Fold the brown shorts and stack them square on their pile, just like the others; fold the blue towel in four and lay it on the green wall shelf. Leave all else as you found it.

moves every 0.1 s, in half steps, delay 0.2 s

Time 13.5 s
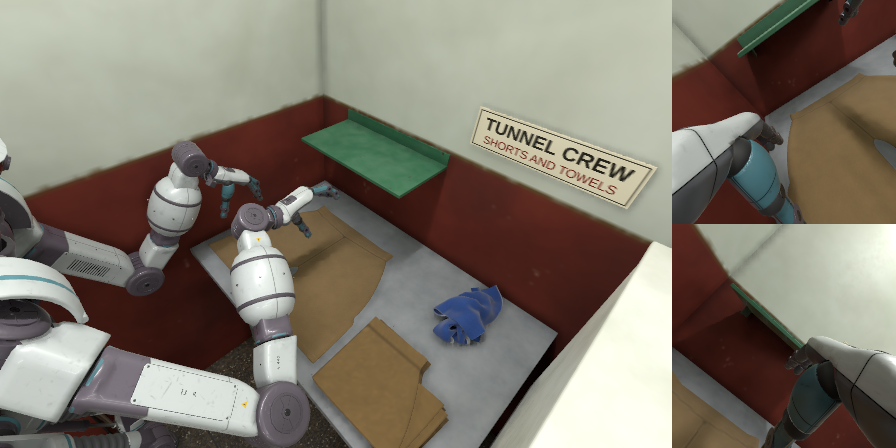C542 R487674451553578532556439556119t521486652i530630654m506630654e469691313 L418688482500600500430500428119t521513652i530370654m506370654e339724433

R495540472492518530500
R492540471490518527500
R492534471490516524500
R490532475491512521500
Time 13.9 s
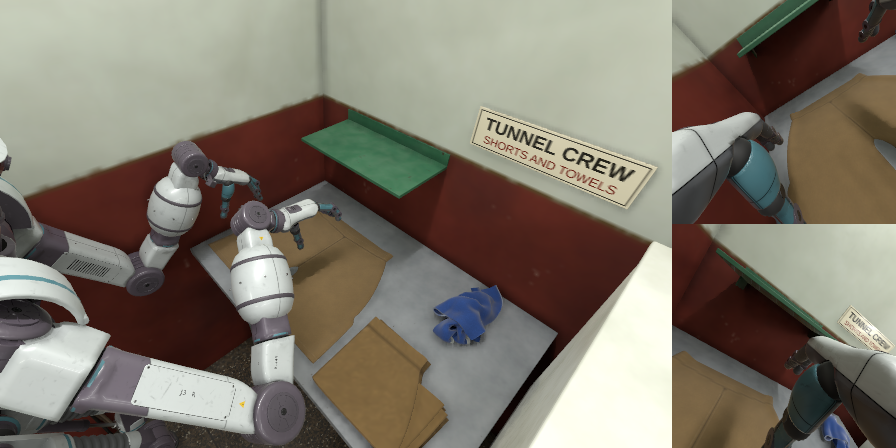C542 R485684444537590521575457550119t521486652i530630654m506630654e466694315 L418688482500600500430500428119t521513652i530370654m506370654e339724433

R494526477491510519500
R493522480491510516500
R493518483494508512500
R494514487495506511500
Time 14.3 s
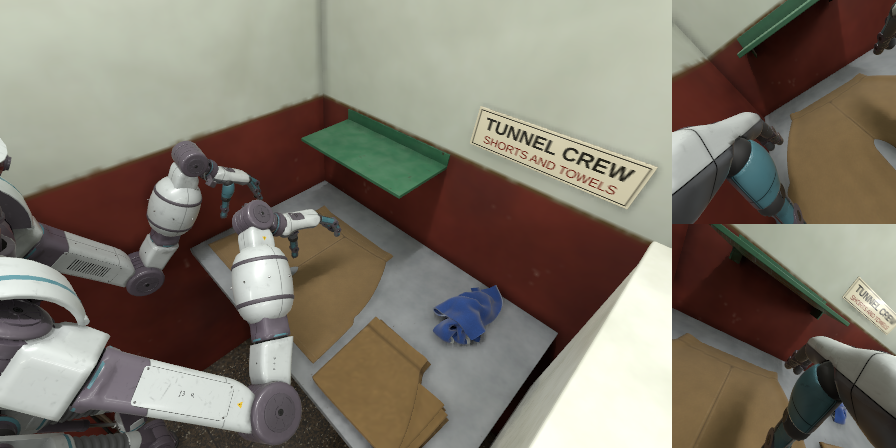C542 R483691439525596513585472545119t521486652i530630654m506630654e464697317 L418688482500600500430500428119t521513652i530370654m506370654e339724433

R496510491497504507500
R498504497498502504500
R499502498
hold
